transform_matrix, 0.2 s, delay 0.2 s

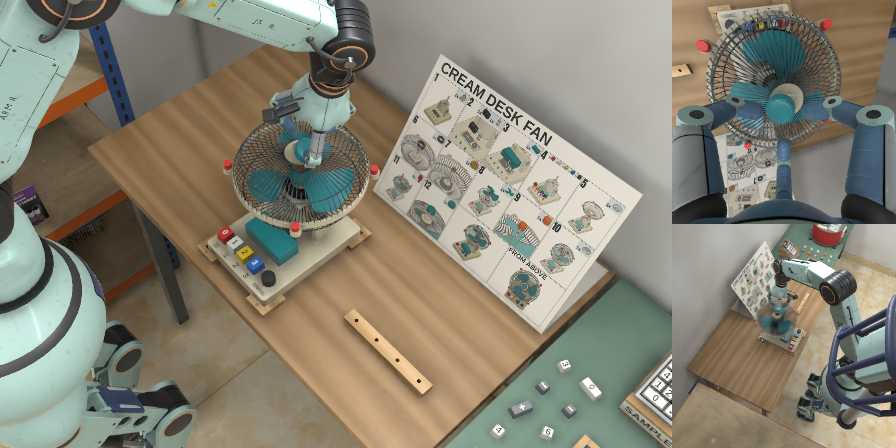R 438 -164 264, -7 26 -96, 64 75 16, 50, tips 0 -33 134, 28 16 134, -29 16 134. Base. Camera -75 -794 1168, 39 43 -81, 74 -67 0
matrix: -0.766 0.639 -0.073 0.438 0.603 0.753 0.263 -0.164 0.223 0.157 -0.962 0.264; gripper: 0.050; thumb: 0.000 -0.033 0.134; index: 0.028 0.016 0.134; middle: -0.029 0.016 0.134
base: 0.000 0.000 0.000

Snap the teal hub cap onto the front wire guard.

matrix: -0.669 0.739 -0.075 0.439 0.667 0.643 0.377 -0.171 0.327 0.202 -0.923 0.261
